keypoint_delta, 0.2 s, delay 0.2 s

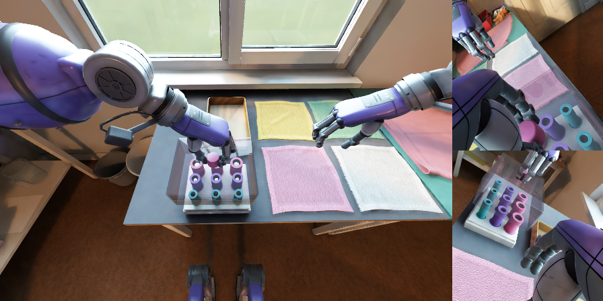R 265 295 230, 0 100 0, -98 0 20, 46, tips 15 17 125, 23 77 126, 6 77 125, -10 40 66. L -30 301 186, 2 100 -2, -100 2 -3, 21, tips 15 -27 124, 25 -62 126, 6 -64 125, -11 -43 56. Base. Head 0 55. Camera 493, 0 82 57, 100 0 0

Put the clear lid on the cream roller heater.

R500500500496500501505500499t500500500m500499500r500500500 L499526500517499501488499501t505470489i496517494m499512494r500500500 B500500500 E499500
